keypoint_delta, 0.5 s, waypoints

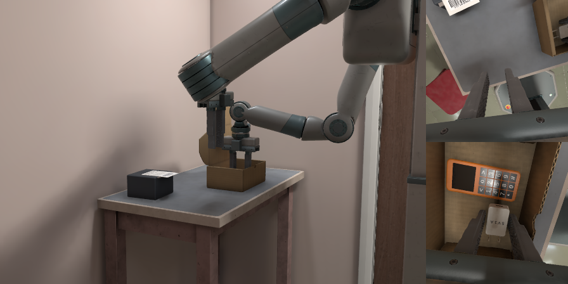R 99 376 1702, 0 100 0, 88 0 -47, 42. L 10 209 1506, 0 100 0, 62 0 79, 30. Base. Camera 392, 0 13 99, 100 0 0

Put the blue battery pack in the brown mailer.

R514466493477490514468505518 L500500500 B500500500
